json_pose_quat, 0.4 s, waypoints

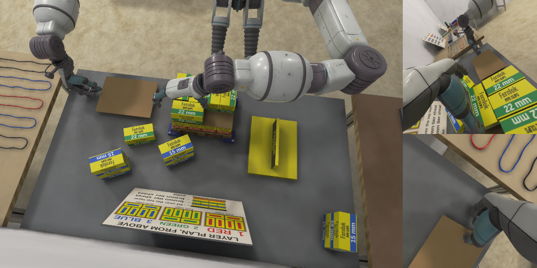R 503 -628 58, 4 74 -67, -4 -67 -74, 34, tips 21 31 153, 30 85 155, 6 85 155. L 628 -227 218, 1 -2 -100, 3 100 -2, 119, tips 21 23 146, 30 -139 148, 6 -139 149. Camera 1075 -135 1037, -38 -2 -93, -6 100 1
{"right": {"position": [0.503, -0.628, 0.058], "rotation": [0.407, -0.913, 0.026, -0.012], "gripper": 0.034, "thumb": [0.021, 0.031, 0.153], "index": [0.030, 0.085, 0.155], "middle": [0.006, 0.085, 0.155]}, "left": {"position": [0.628, -0.227, 0.218], "rotation": [0.003, 0.016, 1.000, -0.008], "gripper": 0.119, "thumb": [0.021, 0.023, 0.146], "index": [0.030, -0.139, 0.148], "middle": [0.006, -0.139, 0.149]}}

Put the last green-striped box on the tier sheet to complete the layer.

{"right": {"position": [0.503, -0.629, 0.057], "middle": [0.006, 0.086, 0.154]}, "left": {"position": [0.662, -0.332, 0.225], "rotation": [0.003, -0.070, 0.998, -0.003], "thumb": [0.022, 0.024, 0.146]}}
